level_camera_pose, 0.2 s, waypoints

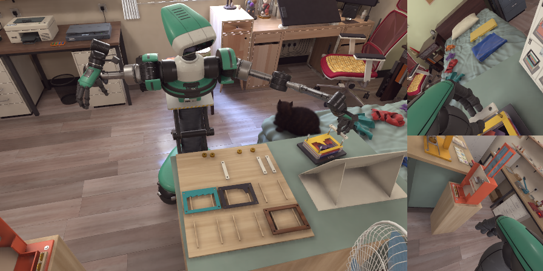R -471 616 940, 0 100 0, -50 0 -86, 96, tips 15 -12 123, 21 106 124, 4 106 125, -13 107 122, -28 104 102. L 672 803 940, 0 100 0, -93 0 -36, 12, tips 15 -34 124, 24 -60 125, 6 -60 125, -10 -43 56, -22 -41 51. Base. Camera 925, 0 66 75, 100 0 0
R382654485500600500450500414096t500500500i500500500m500500500r500500500l500500500 L668701485500600500407500464012t500500500i500500500m500500500r500500500l500500500 B500500500

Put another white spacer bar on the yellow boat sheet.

R382654485500600500450500413096 L668703486501600500406501466000t501490497i499504499m500505498l501501501
